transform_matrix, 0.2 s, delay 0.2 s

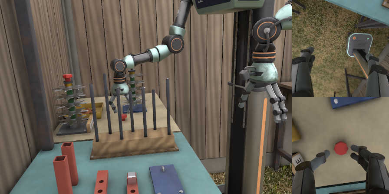R 486 -249 57, 0 -1 -100, -92 40 0, 52, tips 0 -35 145, 12 34 147, -12 34 147. L 203 363 187, 0 0 -100, 0 -100 0, 126, tips 0 75 145, 12 -74 147, -12 -74 147. Base. Camera 755 866 422, -33 -91 -25, -93 36 -5
right matrix: -0.401 -0.916 -0.003 0.486 -0.916 0.401 -0.007 -0.249 0.007 0.000 -1.000 0.057; gripper: 0.052; thumb: 0.000 -0.035 0.145; index: 0.012 0.034 0.147; middle: -0.012 0.034 0.147
left matrix: 1.000 0.002 -0.001 0.203 0.002 -1.000 -0.004 0.363 -0.001 0.004 -1.000 0.187; gripper: 0.126; thumb: 0.000 0.075 0.145; index: 0.012 -0.074 0.147; middle: -0.012 -0.074 0.147
base: 0.000 0.000 0.000

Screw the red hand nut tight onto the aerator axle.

right matrix: -0.401 -0.916 -0.003 0.485 -0.916 0.401 -0.008 -0.250 0.008 -0.001 -1.000 0.030
